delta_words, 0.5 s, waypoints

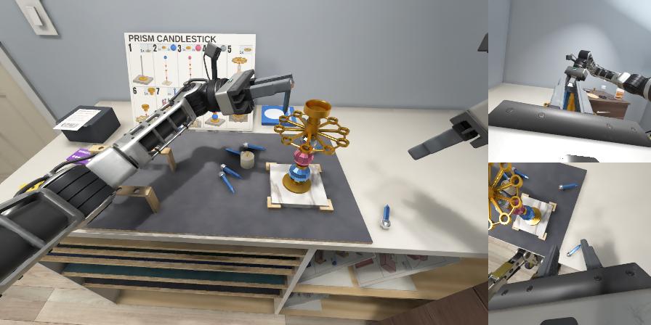R 316 221 268, -20 90 37, 88 0 47, 42. L 76 152 372, 90 -31 -30, -31 0 -95, 18. Base. Head 3 44. Camera 411, 0 69 72, 100 0 0

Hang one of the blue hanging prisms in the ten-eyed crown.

R right 0 L down 11 near 1 tipaway 0 close 8
